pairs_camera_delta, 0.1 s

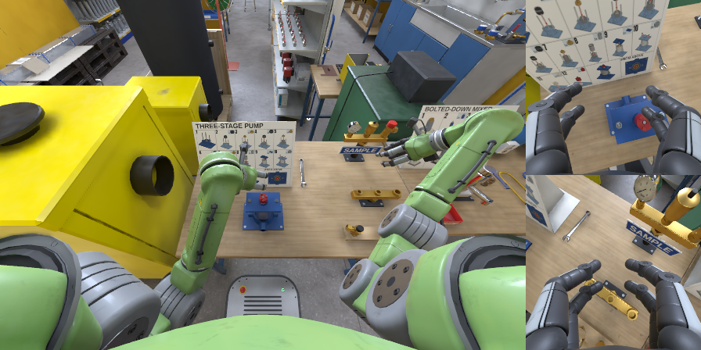R 455 -72 646, -29 16 94, 81 -48 33, 33, tips 18 -25 147, 18 25 147, -18 24 147, -18 -24 146. L -50 8 595, 13 3 99, 97 21 -13, 91, tips 18 54 147, 18 -53 147, -18 -53 147, -18 53 147. Base. Head 0 55. Camera 720, 0 -57 -82

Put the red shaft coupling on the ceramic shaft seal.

R: position x=+0 y=+0 z=+0 grip=+1 thumb thumb_x=+0 thumb_y=+0 thumb_z=+0 index index_x=+0 index_y=+0 index_z=+0 middle middle_x=+0 middle_y=-1 middle_z=-1 ring ring_x=+0 ring_y=+0 ring_z=+0 | L: position x=-41 y=-29 z=+10 rotation rx=-0.6 ry=+2.3 rz=+3.3 grip=+9 thumb thumb_x=+0 thumb_y=+4 thumb_z=+0 index index_x=+0 index_y=-5 index_z=+0 middle middle_x=+0 middle_y=-5 middle_z=+0 ring ring_x=+0 ring_y=+5 ring_z=+0 | base forward=+0 left=+0 turn_left=+0.0
